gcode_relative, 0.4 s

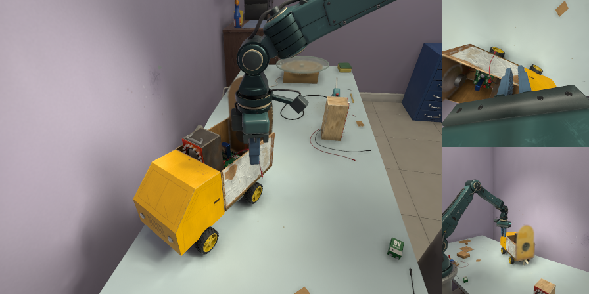R 384 -323 233, 0 0 -100, 51 86 0, 13. Camera 634 40 576, -35 -74 -58, -88 47 -8

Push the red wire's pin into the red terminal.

G91 G1 X14.9 Y44.9 Z-34.2 A-0.1 B-0.1 C-30.5 S12.8
